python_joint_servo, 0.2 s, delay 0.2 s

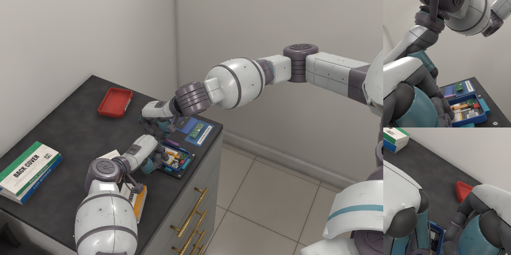R joints 81 39 -67 113 29 -87 70, 732 -90 934, 7 -1 -100, 99 -10 7, 0, tips 24 45 133, 27 70 136, 9 56 78. L joints 86 40 -79 90 137 -48 -64, 663 -22 923, -23 -52 -82, -14 85 -50, 0, tips 29 -54 100, 25 -62 154, 9 -54 93. Torso joints 477. Base. Camera 218 628 1911, 32 -60 -73, -88 -47 0
right.servo_j([1.413, 0.681, -1.177, 1.968, 0.499, -1.511, 1.229])
right.gripper.move(0.000)
right.move_thumb(0.024, 0.045, 0.133)
right.move_index(0.027, 0.070, 0.136)
right.move_middle(0.009, 0.056, 0.078)
left.servo_j([1.496, 0.706, -1.375, 1.566, 2.399, -0.837, -1.112])
left.gripper.move(0.000)
left.move_thumb(0.029, -0.054, 0.100)
left.move_index(0.025, -0.062, 0.154)
left.move_middle(0.009, -0.054, 0.093)
torso.move(0.477)
base.move(0.000, 0.000, 0.000)

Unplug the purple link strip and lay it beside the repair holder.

right.servo_j([1.412, 0.706, -1.172, 1.870, 0.516, -1.403, 1.170])
right.move_thumb(0.025, 0.051, 0.130)
right.move_index(0.028, 0.064, 0.133)
left.servo_j([1.489, 0.688, -1.394, 1.547, 2.381, -0.831, -1.113])
left.move_thumb(0.029, -0.055, 0.100)
left.move_index(0.023, -0.069, 0.155)
left.move_middle(0.008, -0.054, 0.092)
torso.move(0.476)
